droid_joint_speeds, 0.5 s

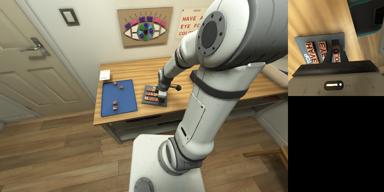R joints -9 10 137 -1 33 107, 399 50 44, 1 -1 -100, -99 13 -1, 23. Torso joints 397. Camera -3 153 620, 59 2 -80, 3 -100 0

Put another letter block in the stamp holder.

[0.00, 0.03, 0.01, 0.00, -0.04, 0.01, 0.66, 0.000]
